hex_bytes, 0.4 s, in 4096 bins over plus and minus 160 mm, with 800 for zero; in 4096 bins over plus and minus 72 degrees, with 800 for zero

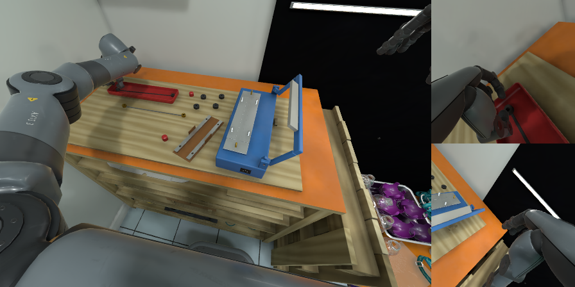R 389 161 330, 0 100 0, -7 0 100, 96, tips 17 -13 122, 29 106 123, 6 107 125, -18 107 121. L -463 445 666, -5 100 1, 95 5 -31, 10, tips 17 -28 107, 26 -65 109, 6 -44 72, -13 -40 64. Base. Camera 481, 0 80 60, 100 0 0

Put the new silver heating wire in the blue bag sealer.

8008008008008008000008008008008008008008008008008008008007FA7F26DE800800800E5D80080080080080080080080780F800800800800800800
